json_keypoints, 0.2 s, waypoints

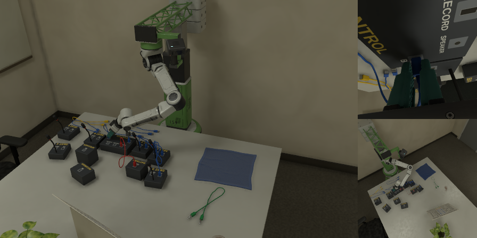R 649 -193 80, -1 -64 -77, 100 -1 0, 14. Base. Camera 2241 921 1314, -80 -31 -51, -35 94 -3
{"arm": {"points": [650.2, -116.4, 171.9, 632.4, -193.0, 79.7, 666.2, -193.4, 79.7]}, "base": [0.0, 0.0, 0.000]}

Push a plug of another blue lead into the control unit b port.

{"arm": {"points": [650.2, -117.2, 171.2, 622.4, -193.0, 78.4, 676.2, -193.6, 78.4]}}
